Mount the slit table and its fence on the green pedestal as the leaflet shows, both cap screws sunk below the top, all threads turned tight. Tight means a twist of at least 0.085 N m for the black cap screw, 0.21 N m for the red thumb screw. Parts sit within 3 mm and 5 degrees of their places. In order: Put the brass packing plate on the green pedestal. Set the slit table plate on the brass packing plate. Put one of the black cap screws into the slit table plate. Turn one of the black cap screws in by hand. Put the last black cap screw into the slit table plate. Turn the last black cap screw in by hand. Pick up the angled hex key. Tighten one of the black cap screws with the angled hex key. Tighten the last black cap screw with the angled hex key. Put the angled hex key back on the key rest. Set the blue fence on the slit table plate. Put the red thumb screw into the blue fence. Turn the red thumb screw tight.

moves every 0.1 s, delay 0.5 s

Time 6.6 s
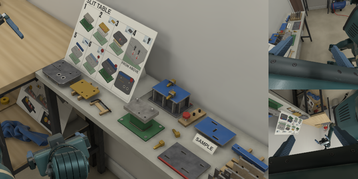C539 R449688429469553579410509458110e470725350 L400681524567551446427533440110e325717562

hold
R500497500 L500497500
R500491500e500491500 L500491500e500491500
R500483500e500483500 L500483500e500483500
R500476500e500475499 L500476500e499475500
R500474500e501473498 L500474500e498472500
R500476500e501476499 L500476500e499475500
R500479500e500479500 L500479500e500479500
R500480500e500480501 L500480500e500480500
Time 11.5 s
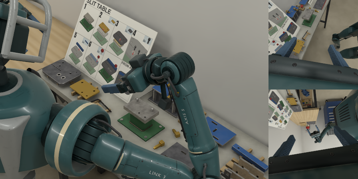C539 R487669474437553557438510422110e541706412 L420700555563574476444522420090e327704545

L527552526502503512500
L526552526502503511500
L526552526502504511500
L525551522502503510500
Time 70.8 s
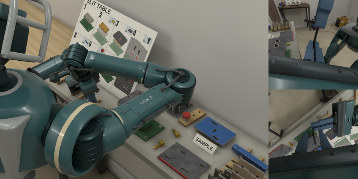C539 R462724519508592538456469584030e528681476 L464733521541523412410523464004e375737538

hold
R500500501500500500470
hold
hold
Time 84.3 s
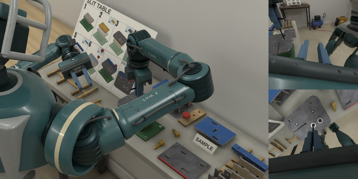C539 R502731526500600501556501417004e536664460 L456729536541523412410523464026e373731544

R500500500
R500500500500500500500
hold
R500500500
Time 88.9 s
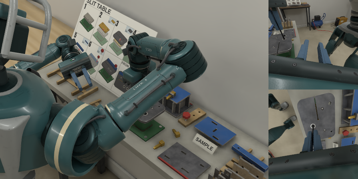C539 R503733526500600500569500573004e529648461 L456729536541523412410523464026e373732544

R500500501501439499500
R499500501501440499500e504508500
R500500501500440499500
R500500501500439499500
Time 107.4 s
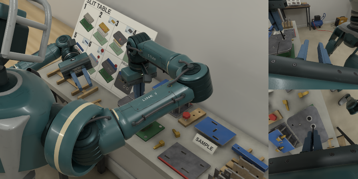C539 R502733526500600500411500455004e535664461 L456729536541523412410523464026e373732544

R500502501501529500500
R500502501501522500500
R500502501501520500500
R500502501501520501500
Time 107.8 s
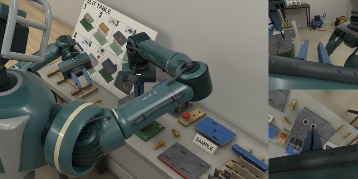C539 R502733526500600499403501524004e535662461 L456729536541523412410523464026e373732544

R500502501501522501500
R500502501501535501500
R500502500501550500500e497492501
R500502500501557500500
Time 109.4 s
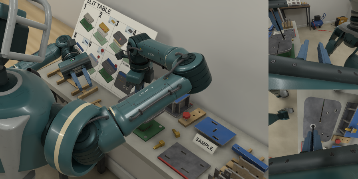C539 R503734526500600500549500587004e533656461 L456729536541523412410523464026e373732544

R500502500501514500500
R500502501500506500500
hold
hold
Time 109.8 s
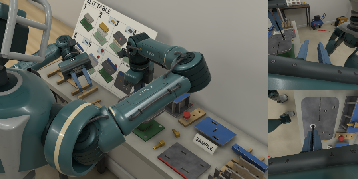C539 R503734526500600500556500583004e533655461 L456729536541523412410523464026e373732544

R500502500501506500500
R500502500501510500500
hold
hold
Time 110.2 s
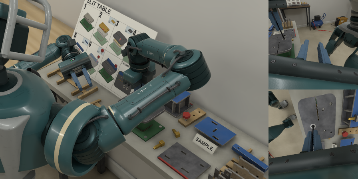C539 R503734526500600499568500573004e532655461 L456729536541523412410523464026e373732544

hold
R500501500500491500500
R500500500500482500500
R500499500500485500500
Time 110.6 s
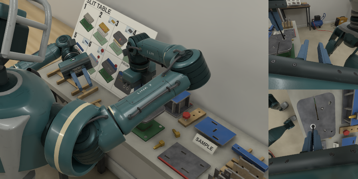C539 R502734526500600500573500568004e532654461 L456729536541523412410523464026e373732544

R500498500
R500494500500499500500
R500491500500496500500
R500493500500481500500
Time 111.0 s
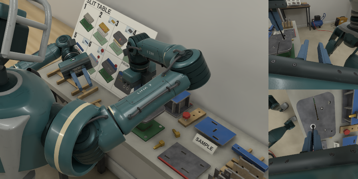C539 R502734526500600500567500574004e532655461 L456729536541523412410523464026e373732544

R501497501500463500500
R502499500499450500500
R502499500499444499500
R502499500500441499500e502505499
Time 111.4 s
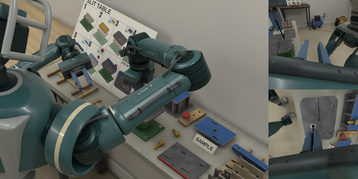C539 R502732526500600500560500580004e533654461 L456729536541523412410523464026e373732544

R501498500500441500500
R502497499500441500500
R502497499499441500500
R502497499499441500500e502504499
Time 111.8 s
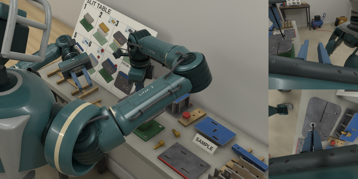C539 R503730526500600499508501600004e534657460 L456729536541523412410523464026e373732544

R502497498500440500500
R502496498500440500500
R503497498500441499500
R503498498500441499500e502503497
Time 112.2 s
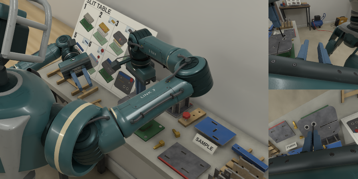C539 R504729526500600500430500571004e535660459 L456729536541523412410523464026e373732544

R502500497499441500500
R502500497499441500500
R503500497499441500500
R503500498500441500500e502502497
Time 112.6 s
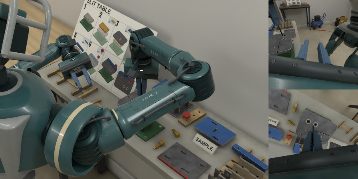C539 R505728525500600500400500493004e536662458 L456729536541523412410523464026e373732544

R503500498500441500500
R503500498499441499500
R502500497499441499500
R502500498499441500500
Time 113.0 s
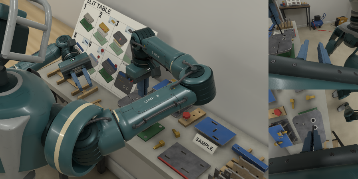C539 R506728524501600500441500420004e538664457 L456729536541523412410523464026e373732544

R502500498499442500500e502503497
R502500499499441500500
R501500499500444500500
R501500500500465500500
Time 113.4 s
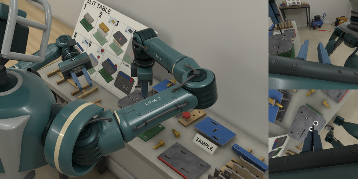C539 R507728523501600500522499403004e539666455 L456729536541523412410523464026e373732544

R501500500500487500500
R500500500
hold
R499501499500499500500
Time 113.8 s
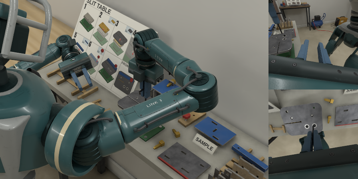C539 R508728522501600499588499453004e539668455 L456729536541523412410523464026e373732544

R499505496500498500500
R498509494500498500500
R499507495
hold
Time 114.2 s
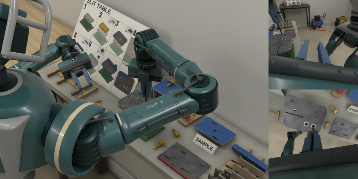C539 R508728522500600500596500472004e539668455 L456729536541523412410523464026e373732544

hold
hold
R500502500500499501500
R500504500
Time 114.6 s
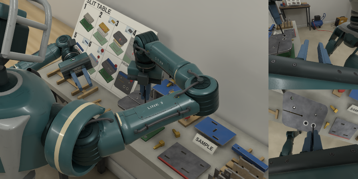C539 R507730520500600500597500475004e540670453 L456729536541523412410523464026e373732544

R500506500
R500506501500501500500
R500504500500506500500e500499500
R499502500500513500500e499496501
R499502500500531500500
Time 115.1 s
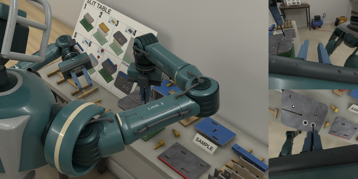C539 R507731520500600500597500475004e540670453 L456729536541523412410523464026e373732544

R499502501500548501500
R499502501500558501500
R499502501500560501500
R499502501500559501500e499494500
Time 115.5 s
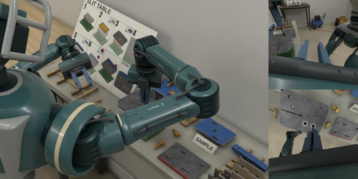C539 R507733520500600500595500470004e540670453 L456729536541523412410523464026e373732544

R499502501501556501500
R499502501501544501500
R499502501500530501500
R499502501500522501500
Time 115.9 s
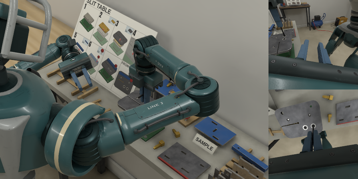C539 R507733520500600500554500416004e540669454 L456729536541523412410523464026e373732544

R499502501500520501500
R499502501501520501500
R499502501500522501500
R499502501500535501500
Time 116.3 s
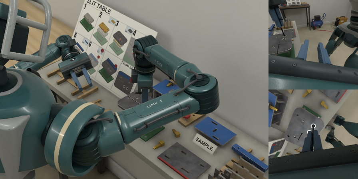C539 R507733521500600500483500402004e540667454 L456729536541523412410523464026e373732544

R500502501500550501500
R500502501501558501500e499495500
R500502501501559501500
R500502502500560500500
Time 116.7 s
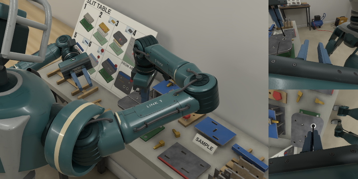C539 R507733521500600500458500409004e539667454 L456729536541523412410523464026e373732544

R500502502500560500500
R500502501501560501500
R501502501501560501500e499493498
R501502501501559501500
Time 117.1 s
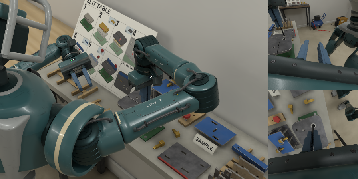C539 R507733521500600500409500459004e539666454 L456729536541523412410523464026e373732544

R500502501500560500500
R500502500500559500500
R500502500501560501500
R500502500501560501500
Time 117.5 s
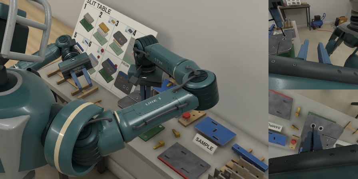C539 R508733521500600500409500542004e539664454 L456729536541523412410523464026e373732544

R500502500500557501500e498493500
R500502500500543500500
R500502500500529500500
R500502500500522500500
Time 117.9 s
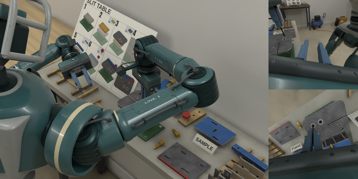C539 R508733521500600500472500596004e538662454 L456729536541523412410523464026e373732544

R500502500500520501500
R500502500500520500500
R500502500500519500500
R500502500500512500500
